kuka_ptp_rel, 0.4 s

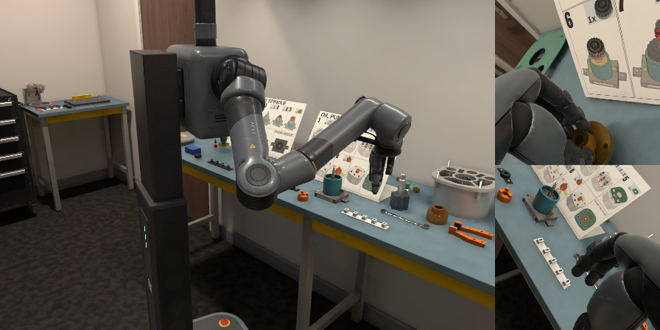R joints -21 45 28 130 79 -85 -33, 392 -385 1041, 0 1 -100, 71 71 1, 72, tips 17 2 124, 28 90 125, 6 91 125, -13 40 66. L joints -11 50 6 79 14 -57 69, 405 710 876, 2 5 -100, -35 -94 -6, 15, tips 16 -28 124, 25 -61 125, 6 -59 124, -13 -41 60. Torso joints 767. Base. Camera -371 -1119 1443, 42 84 -34, 90 -44 1

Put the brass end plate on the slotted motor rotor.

R: PTP_REL {A1 -0.10, A2 -0.06, A3 0.13, A4 -0.01, A5 0.08, A6 -0.01, A7 -0.12}
L: PTP_REL {A1 -0.28, A2 0.08, A3 0.26, A4 0.58, A5 0.07, A6 -0.34, A7 -0.01}
L: GRIP(0.0)
L: SET_ring({ring_x -0.1, ring_y -1.0, ring_z -2.2})
